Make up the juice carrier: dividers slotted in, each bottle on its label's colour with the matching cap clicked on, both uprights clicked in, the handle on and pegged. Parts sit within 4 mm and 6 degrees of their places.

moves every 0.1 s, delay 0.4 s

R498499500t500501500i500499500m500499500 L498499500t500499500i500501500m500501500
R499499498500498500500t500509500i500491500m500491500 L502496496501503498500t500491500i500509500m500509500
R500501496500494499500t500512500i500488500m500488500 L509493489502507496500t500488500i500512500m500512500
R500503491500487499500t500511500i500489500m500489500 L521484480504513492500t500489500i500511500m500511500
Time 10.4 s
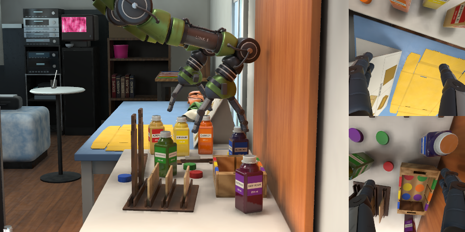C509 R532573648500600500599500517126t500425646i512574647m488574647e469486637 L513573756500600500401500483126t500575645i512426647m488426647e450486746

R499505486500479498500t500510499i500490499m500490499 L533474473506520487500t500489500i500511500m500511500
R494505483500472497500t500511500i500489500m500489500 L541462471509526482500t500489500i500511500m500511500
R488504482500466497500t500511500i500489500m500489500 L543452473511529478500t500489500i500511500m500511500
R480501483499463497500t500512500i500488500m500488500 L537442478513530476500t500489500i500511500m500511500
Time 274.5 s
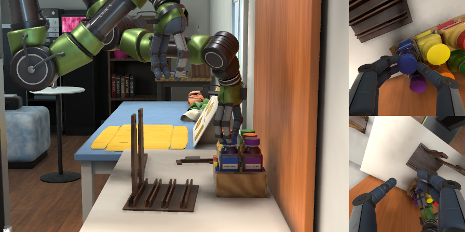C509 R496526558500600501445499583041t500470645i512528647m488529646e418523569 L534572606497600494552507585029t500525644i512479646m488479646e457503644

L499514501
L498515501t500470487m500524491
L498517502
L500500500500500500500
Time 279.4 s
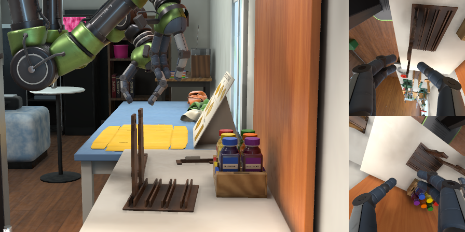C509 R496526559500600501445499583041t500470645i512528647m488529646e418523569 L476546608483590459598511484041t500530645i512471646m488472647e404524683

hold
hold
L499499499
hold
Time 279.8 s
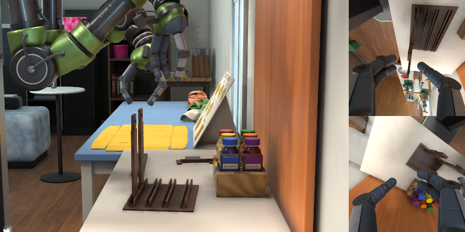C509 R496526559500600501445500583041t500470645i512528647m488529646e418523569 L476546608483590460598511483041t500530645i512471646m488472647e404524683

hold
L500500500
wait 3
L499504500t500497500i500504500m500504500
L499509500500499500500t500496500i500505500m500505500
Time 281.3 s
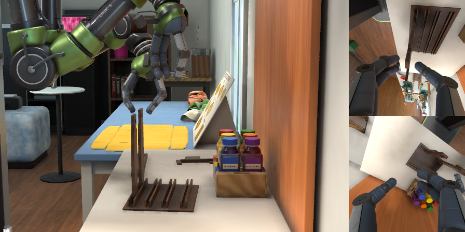C509 R496526559500600501445500583041t500470645i512528647m488529646e418523569 L476554608483590460598511484027t500523645i512478646m488479646e402524684

L499518501i500497501
L499513501
L499507500
hold
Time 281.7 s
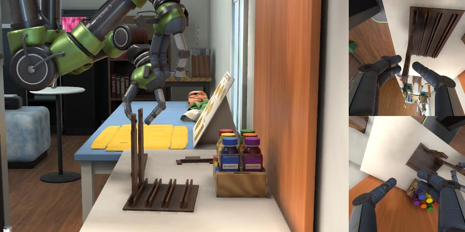C509 R496526559500600501445500583041t500470645i512528647m488529646e418523569 L476561607483590459598511484024t500521645i512480646m488480646e401524685

hold
hold
hold
Lt500495500i500505500m500505500
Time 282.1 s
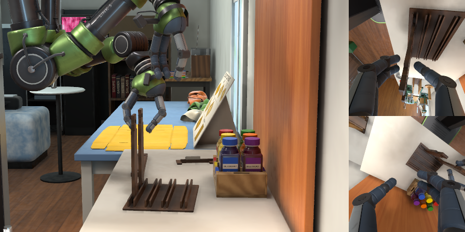C509 R496526559500600501445500583041t500470645i512528647m488529646e418523569 L476564608483590460598511484027t500523646i512478647m488478647e401524686

hold
Lt500495500i500505500m500505500
Lt500495500i500505500m500505500
Lt500495500i500505500m500505500
Lt500495500i500505500m500505500
Lt500495500i500505500m500505500
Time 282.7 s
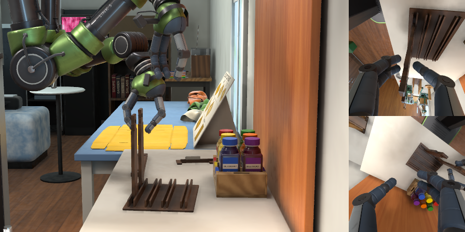C509 R496526559500600501445500583041t500470645i512528647m488529646e418523569 L476564608483590460598511484019t500519646i512482647m488482647e401524686

Lt500495500i500505500m500505500
Lt500494500i500505500m500505500
Lt500494497i500505498m500504498
Lt500483490i500513493m500513493
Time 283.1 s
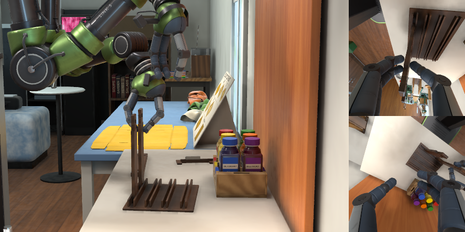C509 R496526559500600501445500583041t500470645i512528647m488529646e418523569 L476564608483590460598511484008t500513646i512488647m488487647e401524686

Lt500473483i500521488m500522488
L499495500t500472481i500523487m500523487
L499485500t500473483i500523488m500523488
L501472502500497500500
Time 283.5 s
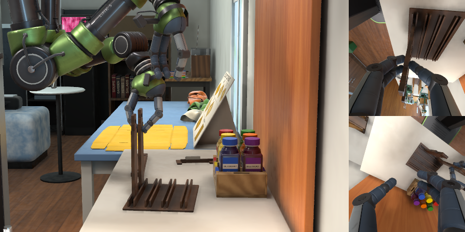C509 R496526559500600501445500583041t500470645i512528647m488529646e418523569 L476564608483590460598511484004t500511646i512490647m488489647e401524686

L503458505499493499500
L510448512498485498500
L520441521497476498500
L532440531498468499500
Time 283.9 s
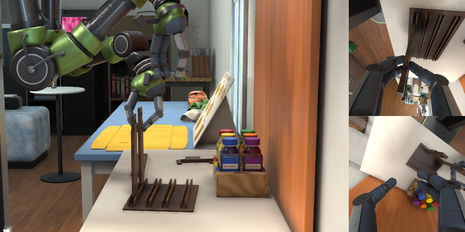C509 R496526559500600501445500583041t500470645i512528647m488529646e418523569 L476562608483590460598511484001t500509644i512490646m488490646e401524685

L543442538499464501500
L552448542500462502500
L558455545500461503500
L562461547501461503500
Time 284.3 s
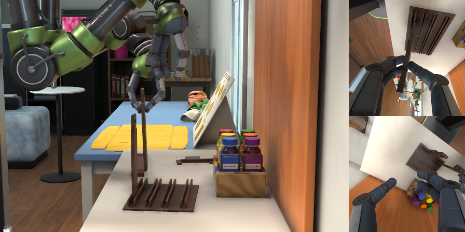C509 R496526559500600501445500583041t500470645i512528647m488529646e418523569 L480547611492589456600509500001t500509644i512490646m488490646e402524684

L565467548501460503500
L566472549501461502500t500475485i500524487m500524487
L567478549500461502500
L565487547497461501500
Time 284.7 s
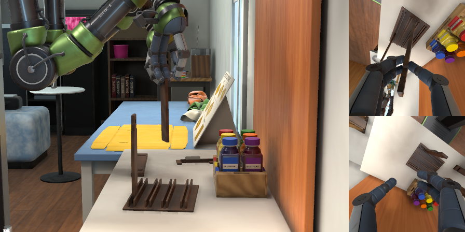C509 R496526559500600501445500583041t500470645i512528647m488529646e418523569 L497531624508589455592512539001t500508644i512490646m488490646e413524677

L561497544494461499500
L553510539491462498500
L544524532489463498500
L534537523488465499500
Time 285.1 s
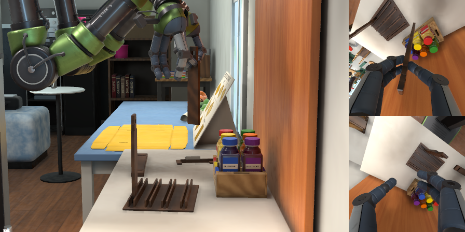C509 R496526559500600501445500583041t500470645i512528647m488529646e418523569 L517523639523589461568514572001t500508644i512490646m488490646e429522672

L524547515489468500500
L515551508491475500500
L507550503495484500500
L503543501
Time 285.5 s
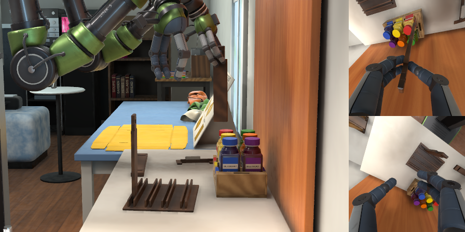C509 R496526559500600501445500583041t500470645i512528647m488529646e418523569 L534527650538585465535522591001t500508644i512490646m488490646e436520672

L500533500t500476486i500525486
L499522500
hold
hold
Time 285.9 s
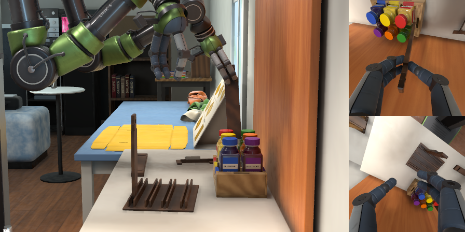C509 R496526559500600501445500583041t500470645i512528647m488529646e418523569 L540542653547582468510531595001t500508644i512490646m488490646e433521673

hold
hold
hold
L499500501499500500500
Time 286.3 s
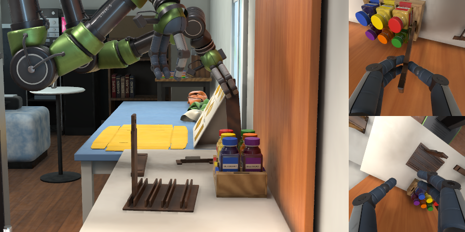C509 R496526559500600501445500583041t500470645i512528647m488529646e418523569 L540549653547582469509531595001t500508644i512490646m488490646e431522674

L499502503498500500500
L499503503t500476487m500525486
L499503503498500500500
L499502501
L499502501
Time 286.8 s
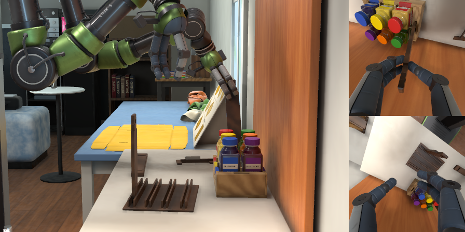C509 R496526559500600501445500583041t500470645i512528647m488529646e418523569 L540549653547582468509531595001t500508644i512490646m488490646e431522674

hold
L499501500
L499501500
L499502500
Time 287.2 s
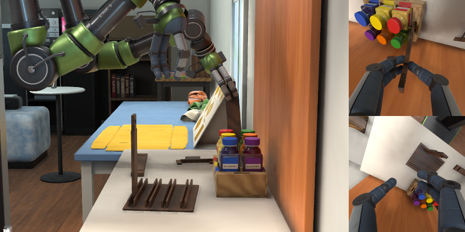C509 R496526559500600500445500583041t500470645i512528647m488529646e418523569 L540550654547582467509533594001t500508644i512490646m488490646e431522674

L499503500
L499499500
hold
hold
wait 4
